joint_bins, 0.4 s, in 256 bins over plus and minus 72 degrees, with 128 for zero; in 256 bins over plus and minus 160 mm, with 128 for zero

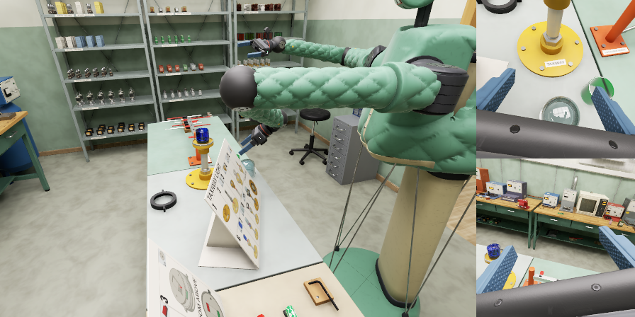R joints 18 86 -8 124 -85 15 -25, 721 -415 1330, 81 58 -7, 56 -74 37, 110. L joints 95 19 -120 122 -146 89 121, 673 -33 942, 74 11 -66, 9 -99 -6, 103. Torso joints 738. Base. Camera 479 1086 1474, 17 -87 -46, -98 -18 -2

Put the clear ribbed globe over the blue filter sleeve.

128 128 127 128 128 127 128 255 117 117 126 122 120 148 148 239 130 128 128 128
